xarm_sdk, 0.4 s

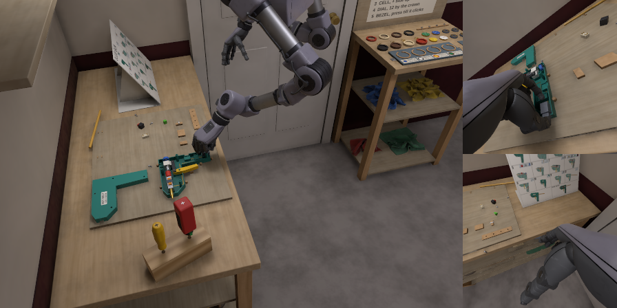R 222 -64 1049, -37 44 -82, 92 6 -39, 96, tips 15 -12 123, 26 105 124, 5 106 125, -16 106 122, -40 102 103. L 115 366 910, 4 2 -100, -54 -84 -3, 22, tips 15 -21 125, 23 -72 125, 5 -43 74, -11 -40 65, -27 -38 59. Base. Camera -515 1199 1846, 39 -62 -68, -87 -50 -4
right.set_servo_cartesian([222.1, -64.3, 1049.2, -154.8, -25.0, 82.4])
right.set_gripper_position(850)
right.move_thumb(15.0, -12.1, 123.1)
right.move_index(25.9, 105.4, 124.4)
right.move_middle(5.0, 106.3, 125.3)
right.move_ring(-16.1, 106.2, 121.7)
right.move_little(-39.7, 102.0, 103.2)
left.set_servo_cartesian([115.5, 366.1, 909.8, -178.0, -1.4, -32.5])
left.set_gripper_position(193)
left.move_thumb(15.1, -20.8, 124.6)
left.move_index(22.7, -71.9, 125.4)
left.move_middle(5.0, -43.4, 73.7)
left.move_ring(-11.3, -40.1, 65.4)
left.move_little(-27.1, -37.7, 59.1)
base.move(0.0, 0.0, 0.0)

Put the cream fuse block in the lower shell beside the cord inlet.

right.set_servo_cartesian([222.0, -64.3, 1049.2, -154.8, -25.0, 82.4])
left.set_servo_cartesian([115.4, 367.0, 933.2, -178.0, -1.4, -32.6])
left.set_gripper_position(194)
left.move_thumb(15.0, -20.6, 124.1)
left.move_index(23.1, -72.6, 125.3)
left.move_middle(5.0, -43.6, 74.1)
left.move_ring(-11.5, -39.8, 65.1)
left.move_little(-27.2, -37.5, 59.1)
